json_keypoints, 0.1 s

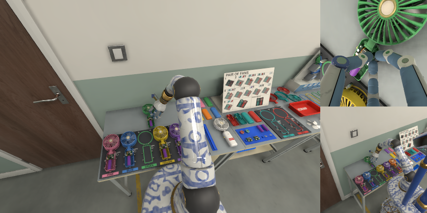R 609 65 32, 1 47 -88, 1 -88 -47, 8, tips 0 -10 145, 11 5 146, -12 6 146. Base. Camera 41 134 731, 67 -14 -73, -20 -98 0
{"arm": {"points": [607.9, 8.2, 137.8, 608.7, 77.2, 38.7, 608.9, 53.0, 25.7], "thumb": [0.0, -10.0, 145.4], "index": [11.0, 5.3, 146.0], "middle": [-11.8, 5.6, 146.4]}, "base": [0.0, 0.0, 0.000]}

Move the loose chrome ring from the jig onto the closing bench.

{"arm": {"points": [607.9, 8.2, 137.8, 608.7, 80.3, 40.4, 608.9, 49.9, 24.0], "thumb": [0.0, -16.0, 146.4], "index": [14.0, 8.3, 146.0], "middle": [-13.8, 8.6, 146.4]}, "base": [0.0, 0.1, 0.000]}
